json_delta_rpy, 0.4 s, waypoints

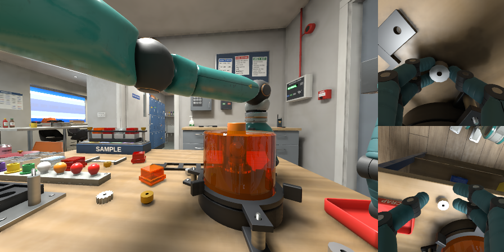R 320 -123 91, 0 -2 -100, -45 89 -2, 31, tips 0 -25 146, 12 23 146, -12 23 146. L 599 -45 16, 0 0 -100, -44 -90 0, 15, tips 0 17 145, 12 -15 146, -12 -15 146. Base. Camera 186 28 163, 95 31 -3, 31 -95 0

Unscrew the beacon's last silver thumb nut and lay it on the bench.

{"right": {"position": {"x": 0.0, "y": 0.0, "z": -0.1}, "grip": 0.25, "thumb": {"thumb_x": 0.0, "thumb_y": -0.2, "thumb_z": -0.1}, "middle": {"middle_x": 0.0, "middle_y": 0.1, "middle_z": -0.1}}, "left": {"position": {"x": -0.2, "y": 0.3, "z": -0.3}, "rotation": {"roll": 0.0, "pitch": 0.0, "yaw": 0.8}, "grip": 0.11, "thumb": {"thumb_x": 0.0, "thumb_y": 1.1, "thumb_z": 0.0}, "index": {"index_x": 0.0, "index_y": -1.0, "index_z": 0.0}, "middle": {"middle_x": 0.0, "middle_y": -1.0, "middle_z": 0.0}}, "base": {"forward": 0.0, "left": 0.1, "turn_left": 0.0}}
